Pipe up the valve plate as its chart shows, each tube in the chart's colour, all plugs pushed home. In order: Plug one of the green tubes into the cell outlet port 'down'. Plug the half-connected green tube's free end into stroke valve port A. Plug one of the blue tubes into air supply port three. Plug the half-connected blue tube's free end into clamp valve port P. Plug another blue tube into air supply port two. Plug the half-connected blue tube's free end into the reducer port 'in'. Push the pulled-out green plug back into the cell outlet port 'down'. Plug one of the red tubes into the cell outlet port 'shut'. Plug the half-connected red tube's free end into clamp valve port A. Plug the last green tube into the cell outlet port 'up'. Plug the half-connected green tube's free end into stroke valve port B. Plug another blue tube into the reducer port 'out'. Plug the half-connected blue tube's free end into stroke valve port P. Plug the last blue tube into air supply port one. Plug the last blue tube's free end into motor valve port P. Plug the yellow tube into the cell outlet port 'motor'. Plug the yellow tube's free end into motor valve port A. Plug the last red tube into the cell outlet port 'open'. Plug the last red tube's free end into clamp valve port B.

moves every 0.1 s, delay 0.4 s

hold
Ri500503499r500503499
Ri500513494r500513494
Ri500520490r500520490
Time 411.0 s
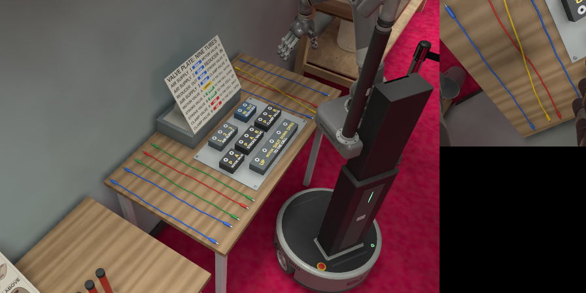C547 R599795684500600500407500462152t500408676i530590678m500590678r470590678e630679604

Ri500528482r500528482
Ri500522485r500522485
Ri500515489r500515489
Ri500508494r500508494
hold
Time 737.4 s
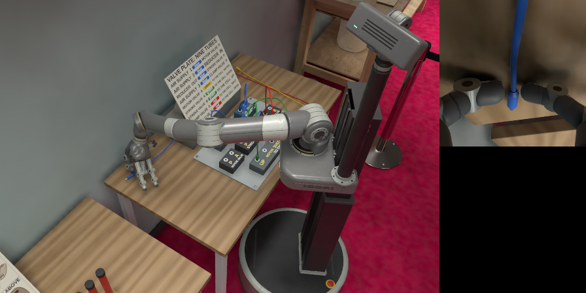C547 R402871550477592470567493426015t500479657i530625657m500518660r470624658e491769517

Rt500503500m500494499
Rt500504500m500494499
Rm500495500
Rt500504500m500494499
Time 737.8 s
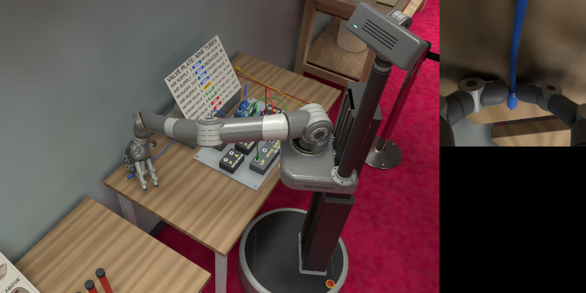C547 R402871550476592469567493427004t500484658i530625657m500511660r470624658e491769517

Rt500503498m500494496
Rt500510494i500497503m500483489r500498502
Rt500516490i500493506m500474481r500494505
Rt500518489i500492507m500472478r500490508
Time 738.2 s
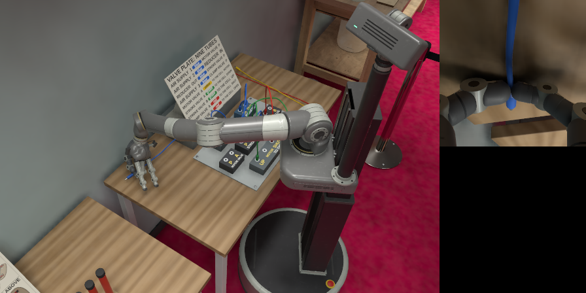C547 R402871550476592469567493427000t500485658i530625657m500508661r470624658e491769517

Ri500492506r500491507
Ri500492506m500471477r500492506
Ri500492506r500492505
Ri500492506r500492505
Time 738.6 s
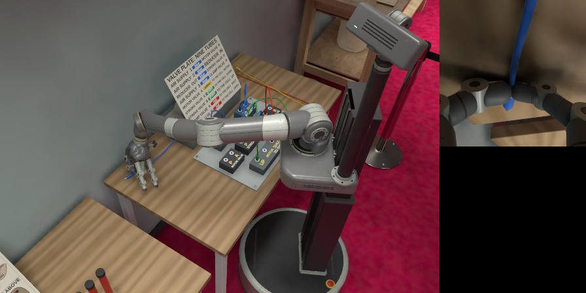C547 R402871550477592469567492427000t500487657i530621661m500508661r470618662e491769517

Rr500493505
Ri500492506r500492504
R500500501r500495503e501502495
R502488499r500499500
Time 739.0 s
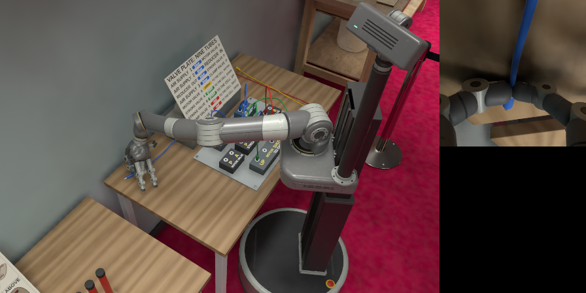C547 R402871550477592469567492427000t500487657i530618663m500508661r470608670e491769517

R505473497t500517489i500492506r500497501
R511457493501499501500i500492505r500497501
R518449489501498500500t500516490m500473479r500496502
R525449484502498500500t500517489i500498501m500470477r500496502e515458468
